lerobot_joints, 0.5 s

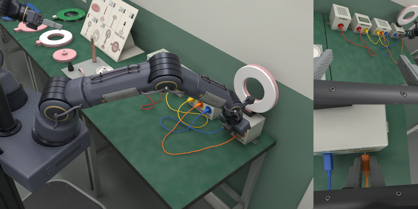R joints 54 53 14 63 -19 30 -23, 526 -635 56, 41 -13 -90, -30 -96 0, 12. L joints -4 -10 -18 138 68 41 84, 371 142 345, 58 -70 -41, -57 -72 40, 110. Torso joints 533. Base. Camera -419 -875 934, 65 43 -63, 57 -82 2
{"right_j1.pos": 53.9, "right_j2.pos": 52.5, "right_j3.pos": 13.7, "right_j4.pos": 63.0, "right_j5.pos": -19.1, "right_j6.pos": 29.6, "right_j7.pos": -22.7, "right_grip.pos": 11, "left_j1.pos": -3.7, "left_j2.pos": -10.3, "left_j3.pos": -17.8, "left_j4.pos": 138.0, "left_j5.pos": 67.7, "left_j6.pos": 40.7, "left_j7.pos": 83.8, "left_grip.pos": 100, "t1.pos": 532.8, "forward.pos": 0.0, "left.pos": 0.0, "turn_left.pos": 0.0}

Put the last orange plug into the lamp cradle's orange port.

{"right_j1.pos": 52.8, "right_j2.pos": 54.3, "right_j3.pos": 13.5, "right_j4.pos": 59.3, "right_j5.pos": -19.0, "right_j6.pos": 31.1, "right_j7.pos": -22.6, "right_grip.pos": 0, "left_j1.pos": -3.8, "left_j2.pos": -10.2, "left_j3.pos": -17.8, "left_j4.pos": 137.9, "left_j5.pos": 67.7, "left_j6.pos": 40.7, "left_j7.pos": 83.8, "left_grip.pos": 100, "t1.pos": 532.6, "forward.pos": -0.1, "left.pos": 0.1, "turn_left.pos": 0.0}
